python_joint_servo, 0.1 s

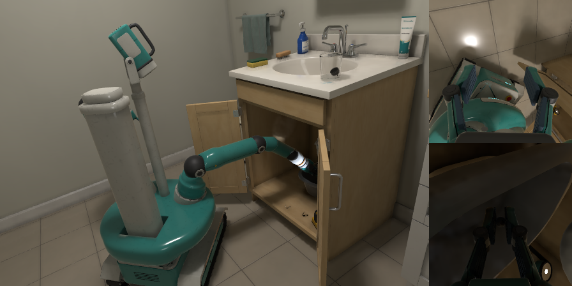R joints 48 69 47 -79 23 -26, 516 -762 203, 24 -64 -73, 55 -53 65, 12. L joints 12 4 102 -3 61 21, 445 305 555, 21 -24 -95, 53 -79 32, 65. Torso joints 10. Camera -986 -673 1185, 85 30 -43, 26 -96 -14
right.servo_j([0.838, 1.198, 0.822, -1.380, 0.407, -0.447])
right.gripper.move(0.012)
left.servo_j([0.206, 0.070, 1.776, -0.056, 1.068, 0.372])
left.gripper.move(0.065)
torso.move(0.010)

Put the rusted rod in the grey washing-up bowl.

right.servo_j([0.838, 1.200, 0.819, -1.376, 0.407, -0.451])
right.gripper.move(0.036)
